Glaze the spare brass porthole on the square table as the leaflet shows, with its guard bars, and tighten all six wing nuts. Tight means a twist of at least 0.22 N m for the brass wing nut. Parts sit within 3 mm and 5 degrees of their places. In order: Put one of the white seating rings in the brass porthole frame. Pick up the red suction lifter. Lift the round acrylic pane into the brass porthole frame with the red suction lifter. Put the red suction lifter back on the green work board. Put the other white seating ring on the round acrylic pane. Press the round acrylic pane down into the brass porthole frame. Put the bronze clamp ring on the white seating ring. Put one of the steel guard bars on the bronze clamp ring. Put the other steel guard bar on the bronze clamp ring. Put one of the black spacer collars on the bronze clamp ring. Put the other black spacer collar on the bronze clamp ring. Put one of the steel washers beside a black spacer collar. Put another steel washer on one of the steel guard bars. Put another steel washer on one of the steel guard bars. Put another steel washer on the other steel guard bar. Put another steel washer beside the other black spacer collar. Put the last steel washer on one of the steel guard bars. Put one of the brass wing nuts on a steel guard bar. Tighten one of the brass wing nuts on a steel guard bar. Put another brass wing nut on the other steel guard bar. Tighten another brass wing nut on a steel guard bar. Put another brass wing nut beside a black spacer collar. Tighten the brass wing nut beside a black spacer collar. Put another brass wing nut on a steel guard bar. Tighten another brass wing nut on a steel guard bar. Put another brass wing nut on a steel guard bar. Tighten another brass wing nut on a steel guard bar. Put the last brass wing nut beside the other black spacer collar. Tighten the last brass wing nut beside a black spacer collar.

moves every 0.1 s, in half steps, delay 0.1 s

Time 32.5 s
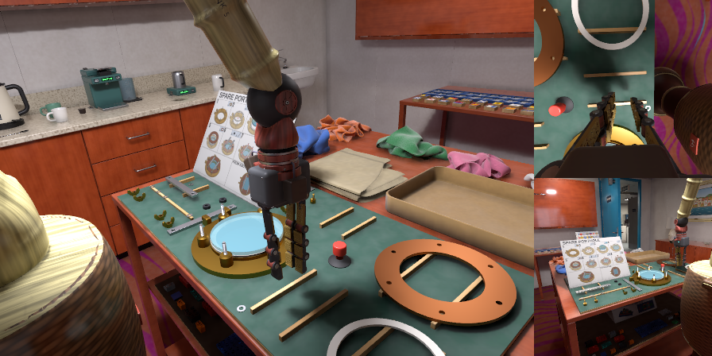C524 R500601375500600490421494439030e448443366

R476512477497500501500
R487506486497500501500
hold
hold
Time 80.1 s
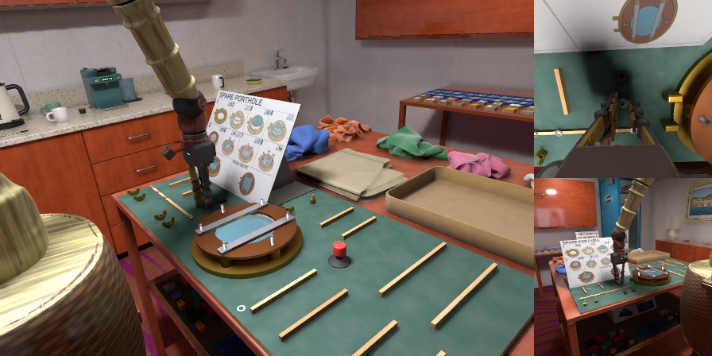C524 R449617476500600500562500421019e426462420

R503470490
R510446480
R519430467e498462456
R532424447e503456441
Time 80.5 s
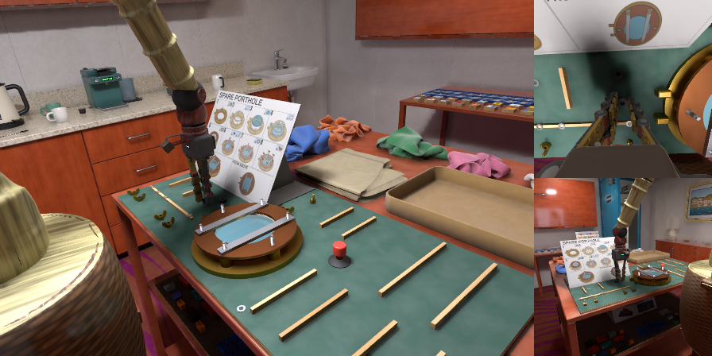C524 R451608473500600501562501421019e425455413

R540430426e506456436
R547446416
R551470414
R545492426
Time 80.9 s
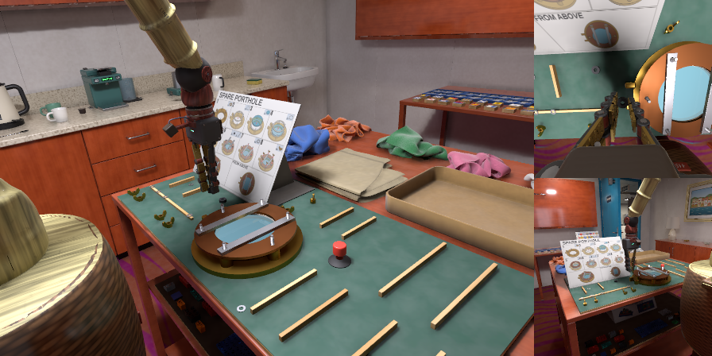C524 R461597456500600501562501421019e426446398

R533504445
R516510468
R506510485
R501506494
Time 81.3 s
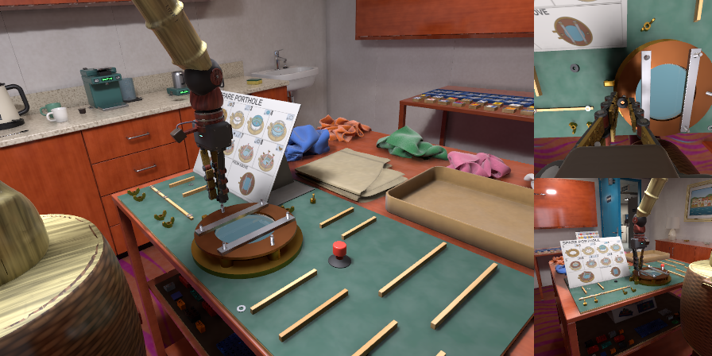C524 R465599449500600500562500421019e429446396

hold
hold
hold
R500500496
R501502494
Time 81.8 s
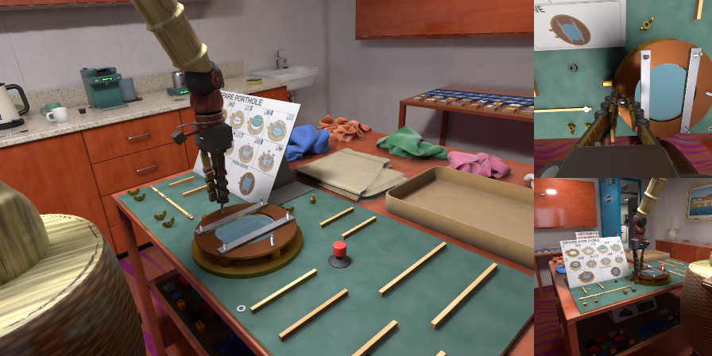C524 R465599448500600500562500421019e429446396

hold
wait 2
R499498497
hold
R499500497
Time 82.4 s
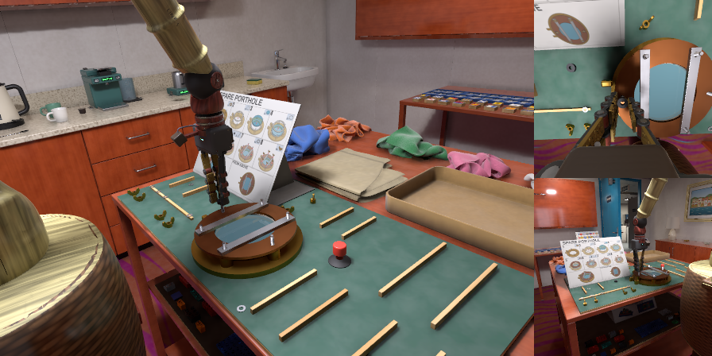C524 R465600448500600500562500421019e429446396

R499504497498500499500
R499508497
R499510497
R499516497
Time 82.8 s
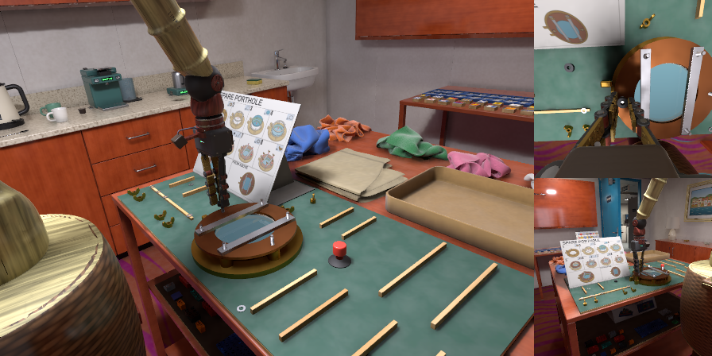C524 R465602448500600499562499421019e430448398

R499518497
R501516498
R501510498
hold
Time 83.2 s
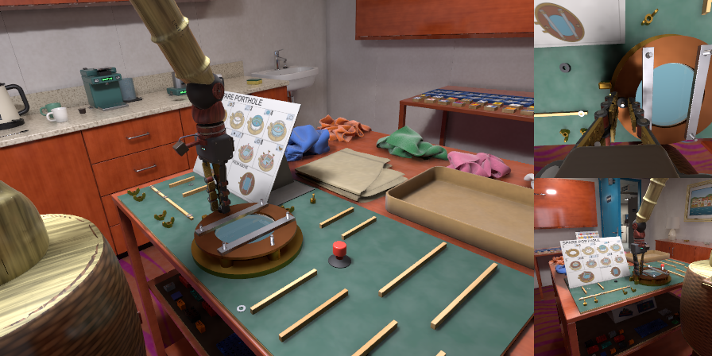C524 R466606448500600499562499421019e431450400

hold
hold
R499498497
R499498497502500501513
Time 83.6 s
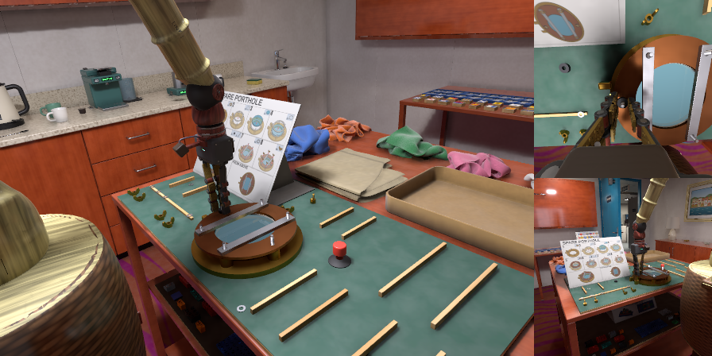C524 R465606448500600499562499421019e431450400

hold
hold
hold
hold
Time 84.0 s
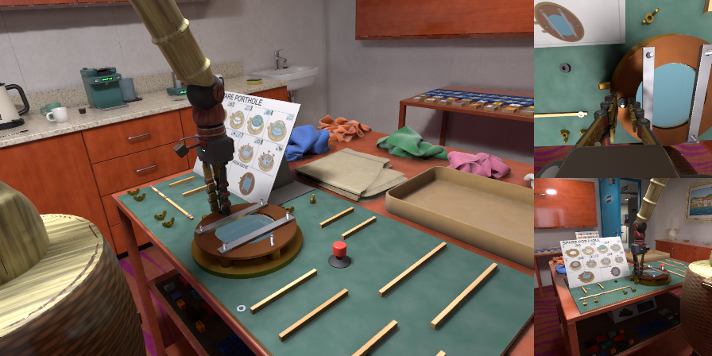C524 R465606448500600500562500421026e431450400

hold
hold
hold
R499490497
R499480497
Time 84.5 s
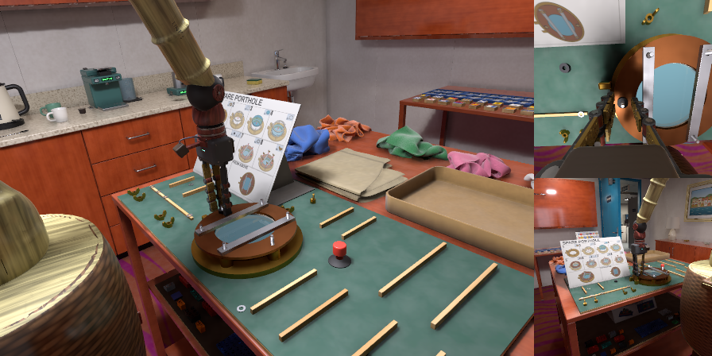C524 R465606448500600500562500421032e431450399

R499472506
R496468516500500500504
R493468535
R491470552
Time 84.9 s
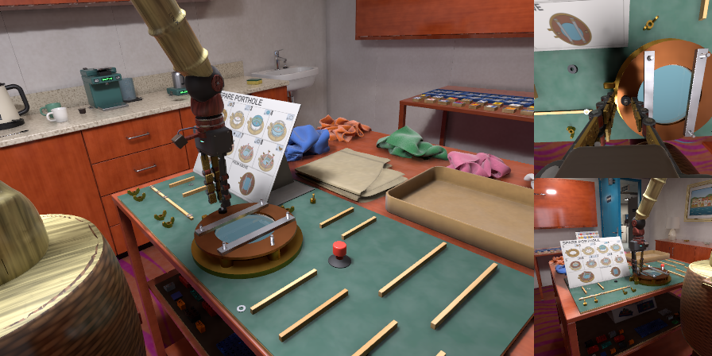C524 R465600452500600500562500421032e429447399

R488482572
R485496587
R482512587
R485522587
